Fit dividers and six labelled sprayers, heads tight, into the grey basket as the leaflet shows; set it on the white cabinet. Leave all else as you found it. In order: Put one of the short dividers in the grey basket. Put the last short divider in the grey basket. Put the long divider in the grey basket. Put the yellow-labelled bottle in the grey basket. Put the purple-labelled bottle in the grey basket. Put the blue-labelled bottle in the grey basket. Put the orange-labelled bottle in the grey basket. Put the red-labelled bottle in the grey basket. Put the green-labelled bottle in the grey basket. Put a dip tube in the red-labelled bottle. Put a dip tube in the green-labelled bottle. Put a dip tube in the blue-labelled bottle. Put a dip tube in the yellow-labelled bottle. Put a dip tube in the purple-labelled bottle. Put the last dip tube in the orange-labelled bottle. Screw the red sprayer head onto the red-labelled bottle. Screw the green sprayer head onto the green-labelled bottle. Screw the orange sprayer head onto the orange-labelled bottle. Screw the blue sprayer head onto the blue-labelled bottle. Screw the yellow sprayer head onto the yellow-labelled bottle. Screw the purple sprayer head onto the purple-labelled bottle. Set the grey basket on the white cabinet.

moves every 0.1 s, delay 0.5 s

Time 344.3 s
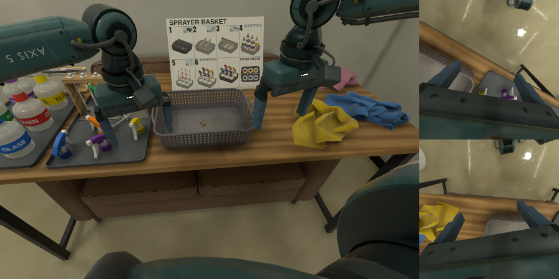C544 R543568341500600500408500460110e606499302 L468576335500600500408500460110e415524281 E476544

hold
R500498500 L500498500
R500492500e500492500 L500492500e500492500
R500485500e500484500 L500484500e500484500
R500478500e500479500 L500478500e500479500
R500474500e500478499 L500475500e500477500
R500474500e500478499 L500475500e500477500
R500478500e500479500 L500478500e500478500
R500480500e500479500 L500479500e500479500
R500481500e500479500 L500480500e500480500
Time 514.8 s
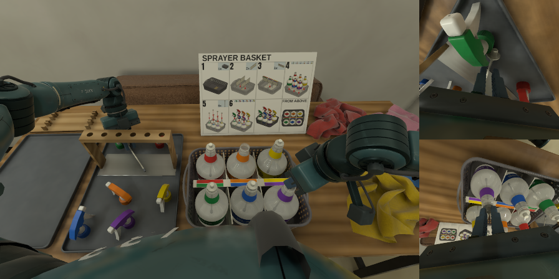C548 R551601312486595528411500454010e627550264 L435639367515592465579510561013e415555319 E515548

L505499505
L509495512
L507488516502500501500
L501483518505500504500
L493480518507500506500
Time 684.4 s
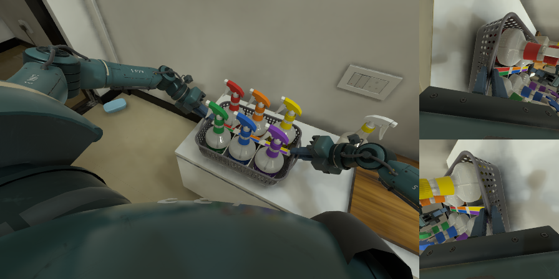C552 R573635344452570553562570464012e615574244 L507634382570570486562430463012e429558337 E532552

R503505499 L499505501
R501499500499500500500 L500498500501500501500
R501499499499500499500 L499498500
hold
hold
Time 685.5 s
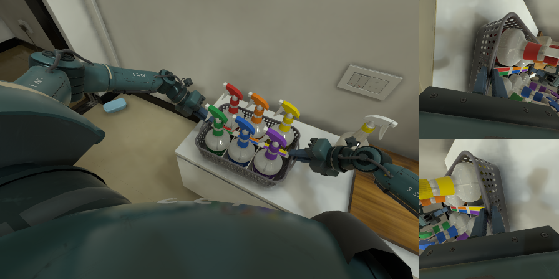C552 R572637344452569553562570464012e614575244 L507636382571570486562430463012e430559337 E532552

hold
hold
hold
hold
hold
R500499499 L498499500
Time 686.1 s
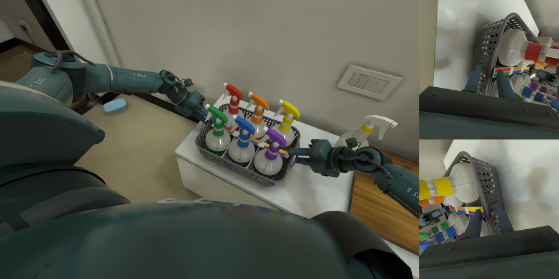C552 R573638344452570553562570464034e614575245 L507637382570570486562431463034e430560337 E532552

R503492491 L490492498
R506484481 L481484496
R504477475 L476477492
R499474472 L475474487
R491469469 L477469478
R483466467 L478465470
R478464466500500501500 L479463467
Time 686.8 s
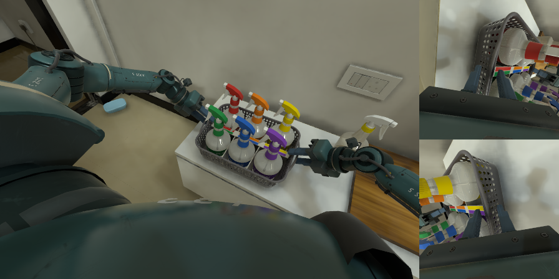C552 R574636341452570553562569464034e617573241 L504635381570570487562431463034e426557336 E532552

R478465467 L481464467
R481471472 L484469471
R485478479 L488477478
R491488489 L493488489
L498496496
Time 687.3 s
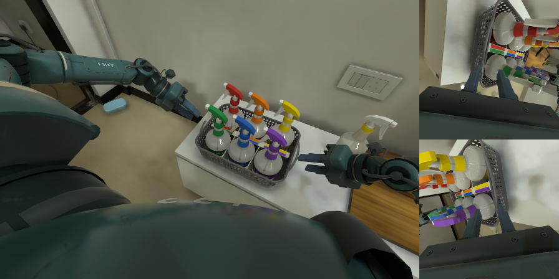C552 R571621327453570553563569464034e626565230 L492621372570570487562431463034e410547328 E532552

R500500500
hold
hold
hold
hold
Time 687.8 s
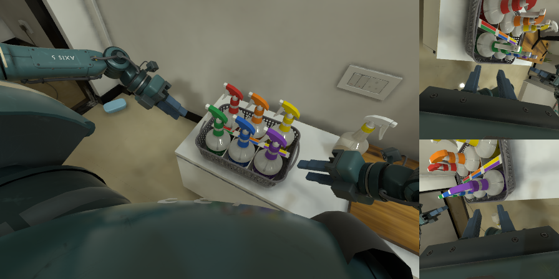C552 R563608314453570554562569464034e630560222 L484607359570571487563431463034e397540316 E532552

hold
hold
hold
hold
hold
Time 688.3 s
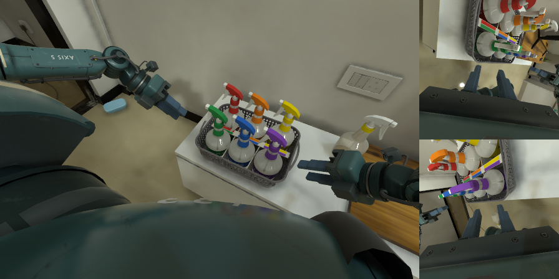C552 R563608314453570553562569464034e630559222 L484607359570570486562431463034e397540316 E532552

hold
hold
hold
hold
hold
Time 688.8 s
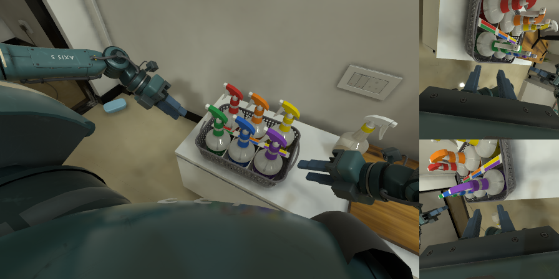C552 R563608314453570553562569464034e630559222 L484607359570570486562431463034e397540316 E532552

done
